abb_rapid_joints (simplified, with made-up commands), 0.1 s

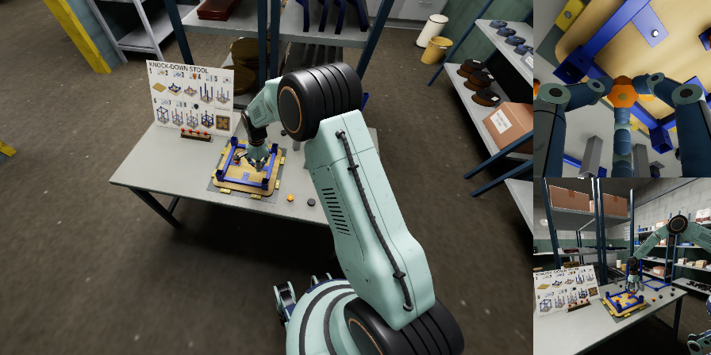R joints -12 45 84 -2 43 21, 539 124 107, -1 0 -100, 99 -12 -1, 21, tips 0 -17 145, 16 10 145, -16 9 145. Torso joints 267. Base. Camera 42 195 783, 54 -12 -84, -21 -98 0
MoveAbsJ [-12.3,44.8,84.4,-2.3,43.5,20.8], v10, fine, tool0;
g_MoveTo 20.5;
Set_thumb [0.0,-17.5,145.2];
Set_index [16.0,9.7,145.3];
Set_middle [-16.0,9.4,145.2];
Set_torso [267.0];
Set_base [0.0,0.0,0.0];

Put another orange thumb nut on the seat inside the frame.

MoveAbsJ [-15.5,49.9,78.0,-3.3,44.4,16.8], v300, fine, tool0;
g_MoveTo 17.9;
Set_thumb [0.0,10.6,127.5];
Set_index [-17.8,-9.8,118.3];
Set_middle [17.9,-9.9,118.2];
Set_base [0.1,0.1,0.0];
